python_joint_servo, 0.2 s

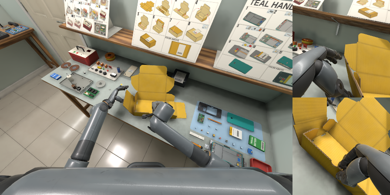R joints 2 23 -49 117 -9 -79 51, 439 -56 851, -6 -1 -100, 100 7 -6, 0, tips 17 38 123, 24 52 124, 6 51 122, -13 48 120. L joints -7 13 -10 103 60 -28 6, 570 130 874, 32 -79 -53, -94 -20 -28, 96, tips 17 10 122, 29 -107 123, 6 -107 125, -18 -107 121. Torso joints 725. Base. Head 0 54. Camera 122 1 1470, 58 0 -81, 0 -100 0
right.servo_j([0.043, 0.405, -0.857, 2.036, -0.154, -1.373, 0.894])
right.gripper.move(0.000)
right.move_thumb(0.017, 0.038, 0.123)
right.move_index(0.024, 0.052, 0.124)
right.move_middle(0.006, 0.051, 0.122)
right.move_ring(-0.013, 0.048, 0.120)
left.servo_j([-0.115, 0.231, -0.166, 1.794, 1.051, -0.497, 0.101])
left.gripper.move(0.096)
left.move_thumb(0.017, 0.010, 0.122)
left.move_index(0.029, -0.107, 0.123)
left.move_middle(0.006, -0.107, 0.125)
left.move_ring(-0.018, -0.107, 0.121)
torso.move(0.725)
base.move(0.000, 0.000, 0.000)
head.move(0.000, 0.949)

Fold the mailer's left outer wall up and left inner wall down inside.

right.servo_j([0.041, 0.405, -0.859, 2.005, -0.148, -1.348, 0.895])
right.move_thumb(0.022, 0.074, 0.103)
right.move_index(0.022, 0.029, 0.112)
right.move_middle(0.006, 0.044, 0.118)
right.move_ring(-0.013, 0.045, 0.119)
left.servo_j([-0.110, 0.228, -0.165, 1.787, 1.043, -0.500, 0.109])
left.move_thumb(0.020, 0.008, 0.122)
left.move_index(0.029, -0.106, 0.123)
